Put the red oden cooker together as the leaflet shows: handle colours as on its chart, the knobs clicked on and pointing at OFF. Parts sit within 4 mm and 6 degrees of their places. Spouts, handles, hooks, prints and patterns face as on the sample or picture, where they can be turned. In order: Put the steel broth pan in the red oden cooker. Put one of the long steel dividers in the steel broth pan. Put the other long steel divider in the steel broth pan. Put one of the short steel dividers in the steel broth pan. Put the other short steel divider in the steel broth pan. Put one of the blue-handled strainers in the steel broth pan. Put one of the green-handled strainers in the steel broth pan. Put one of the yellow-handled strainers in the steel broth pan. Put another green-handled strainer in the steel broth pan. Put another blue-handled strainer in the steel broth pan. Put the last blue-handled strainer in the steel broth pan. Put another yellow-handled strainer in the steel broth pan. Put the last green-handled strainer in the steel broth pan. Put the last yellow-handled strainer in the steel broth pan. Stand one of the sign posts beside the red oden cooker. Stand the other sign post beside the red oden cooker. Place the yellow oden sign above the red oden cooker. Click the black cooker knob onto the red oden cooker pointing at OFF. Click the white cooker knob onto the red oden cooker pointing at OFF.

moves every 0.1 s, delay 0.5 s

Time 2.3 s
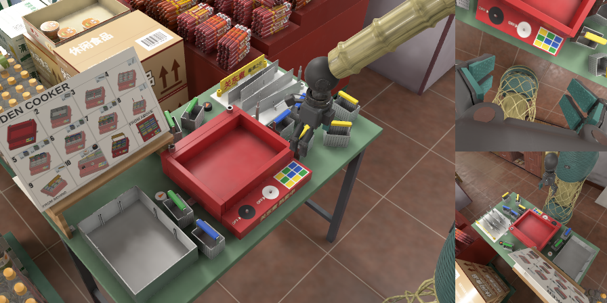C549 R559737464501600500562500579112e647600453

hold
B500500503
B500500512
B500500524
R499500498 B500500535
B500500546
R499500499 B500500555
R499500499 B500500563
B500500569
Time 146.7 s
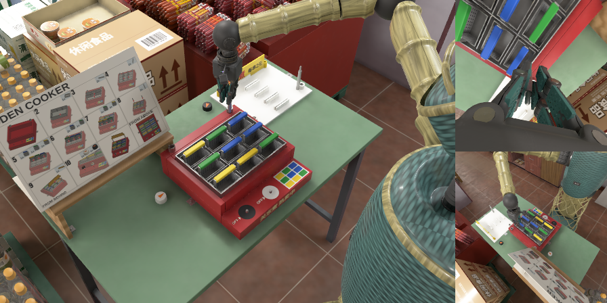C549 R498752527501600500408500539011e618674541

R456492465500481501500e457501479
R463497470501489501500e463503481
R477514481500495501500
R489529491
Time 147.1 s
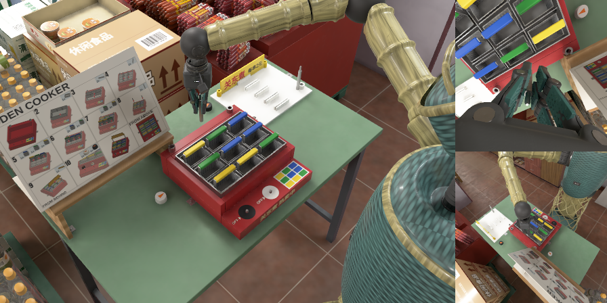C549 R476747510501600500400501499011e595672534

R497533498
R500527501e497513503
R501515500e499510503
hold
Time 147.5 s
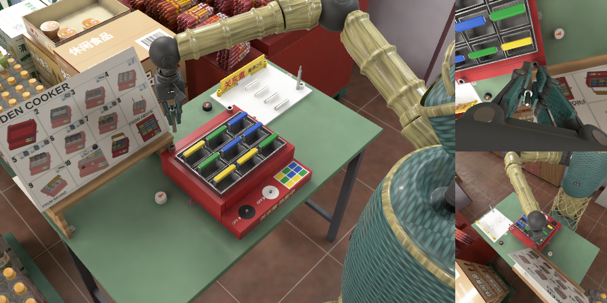C549 R458745496500600501403501474011e575673525

R501500500
hold
R500500500
hold
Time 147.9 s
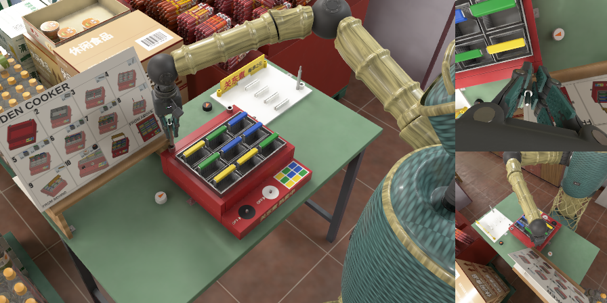C549 R457758495500600500403500474011e571678524

hold
hold
hold
hold
R501500501
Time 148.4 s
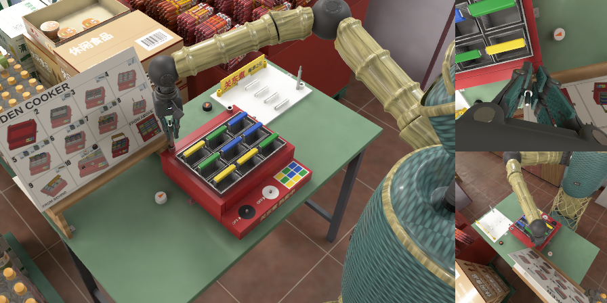C549 R457758495500600500403500474011e571679524

hold
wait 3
R498501501
R497502502
R497503502501500499500
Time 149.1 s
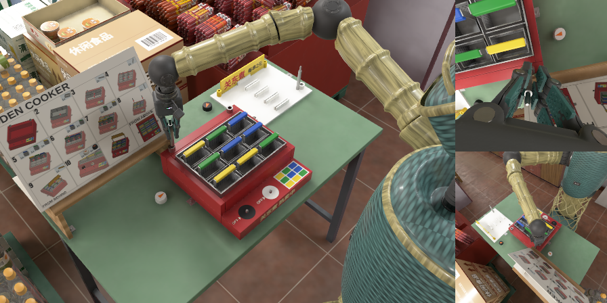C549 R457758495500600500403500474011e572679524

R498504502
R499504501
R500505500
R500505499
R500505499
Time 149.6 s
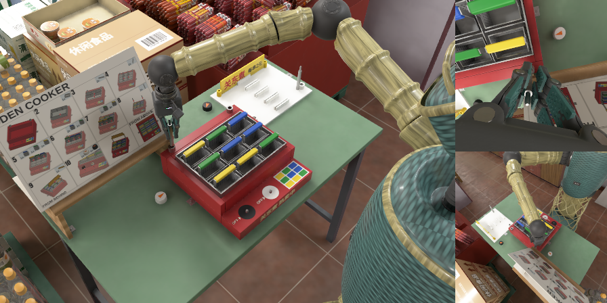C549 R456759495500600500403500474011e571679524

R500506500500500500500
R500505500
R500505500
R500505499
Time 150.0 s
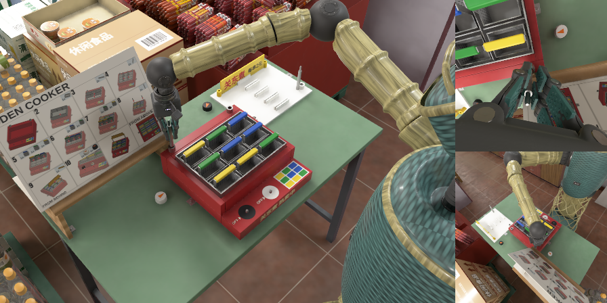C549 R456761496501600501403501474011e570680524

R500505499
R500504500e499505501
R500503500
hold
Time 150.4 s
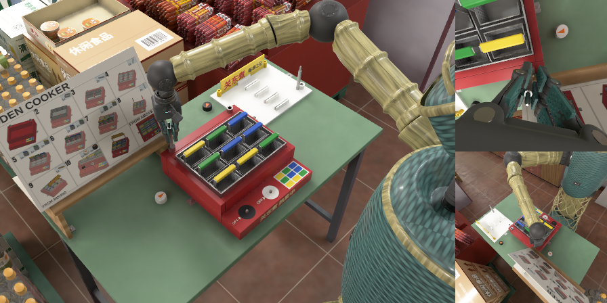C549 R456763496500600500403500474011e570681524

hold
R500501500500500500514
hold
hold
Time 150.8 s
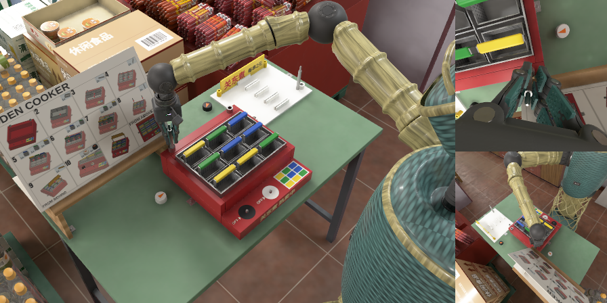C549 R456765496500600501403501474011e569682524

hold
R500493499
R500481499
R501468500e503486498
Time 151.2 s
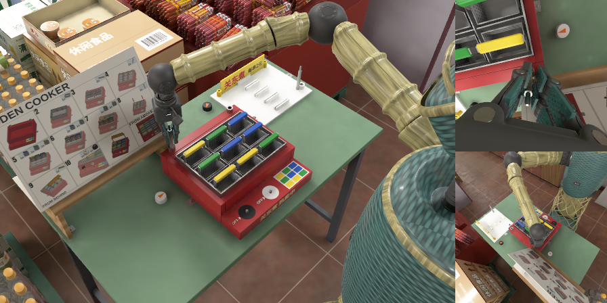C549 R456766496500600501403500474018e569683524

R501458500e506483498
R505463504500500500508e509484500
R513478512e516490506
R524493522e526497514
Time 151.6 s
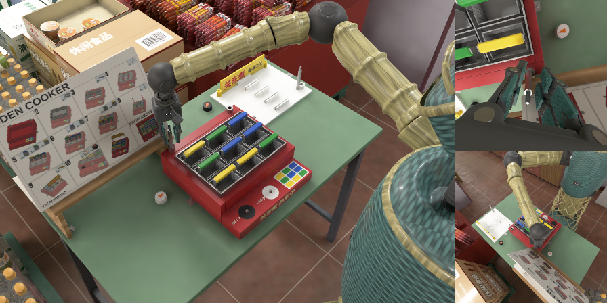C549 R456764496500600501403500474026e569682524

R535503532e536500520
R543507538e544502523
R545508539e547506523
R545509539e547508521
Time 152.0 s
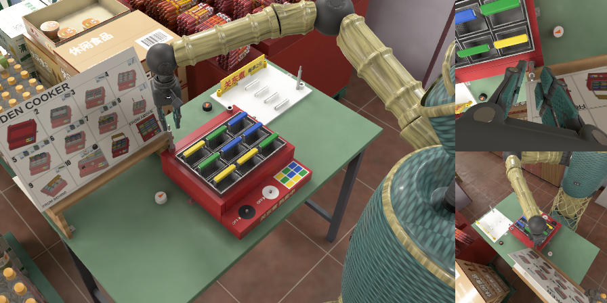C549 R457748497500600501403500474032e572675524

R544509540e547506518
R545508540e546507516
R545508539e547509514
R545508539e546510512
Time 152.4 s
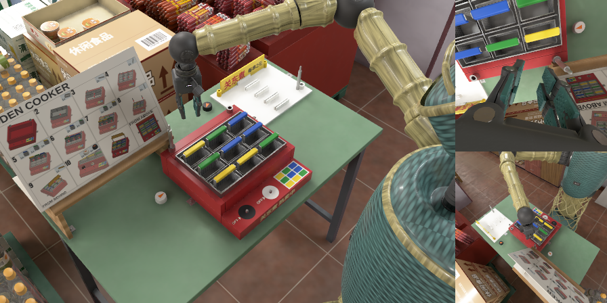C549 R473750512500600501403500474034e588675532

R545508539e545511510
R544508539e544511508
R545508539e543509505
R545508540e543511504
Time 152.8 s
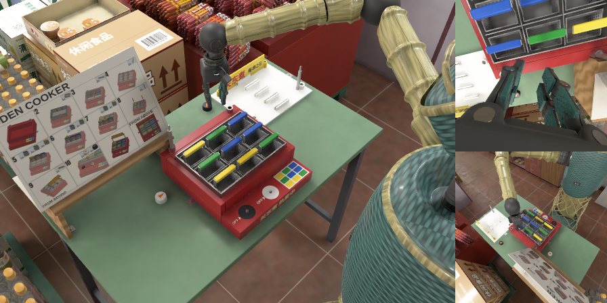C549 R493754529500600501403500474034e609678540

R545508540e541513503
R545509540e540512501
R545509539e539511499
R544507539e537512498
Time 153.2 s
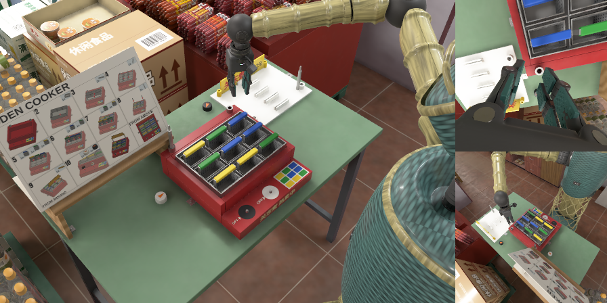C549 R513757547500600500403500474034e629683545

R544507539e535512497
R545508539e534511496
R545508539e530512496
R544507538e529512495
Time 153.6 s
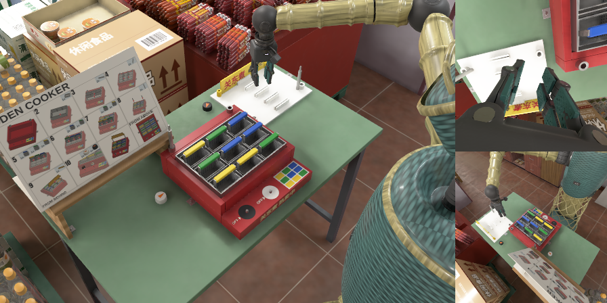C549 R533762564500600500403500474034e649688546

R543508537e526512495
R536506531
R526504523
R515502513
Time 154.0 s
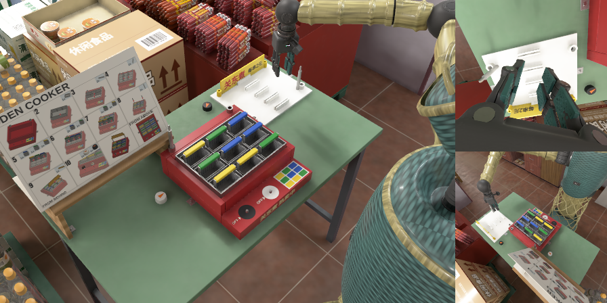C549 R553765582500600500403500474034e664693544

R505500504
hold
hold
hold
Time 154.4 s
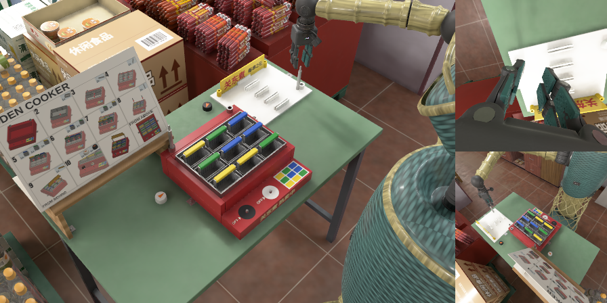C549 R570768597500600500403500474034e676698542

hold
hold
R499499497
R499500498
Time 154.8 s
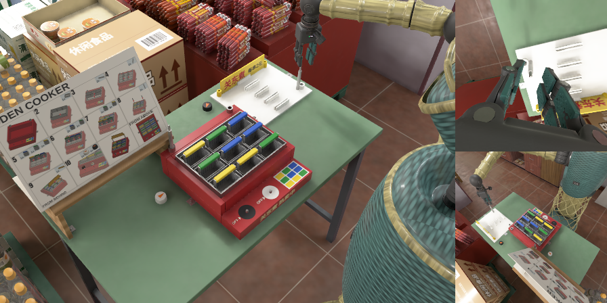C549 R573769600500600500403500474034e677699542

hold
hold
R501509500
R501517499
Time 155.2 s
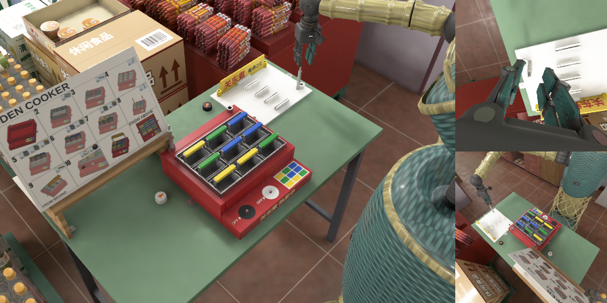C549 R572769599500600500403500474034e677699542

R500521498
R499523499
R500525499
R500525499
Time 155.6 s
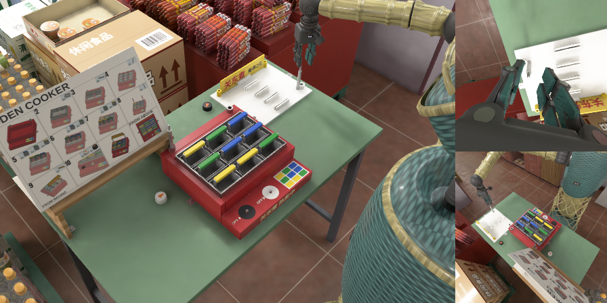C549 R572769599500600500403500474034e677699542

R500520499e497508502
R500516499
R500509499
R500502499
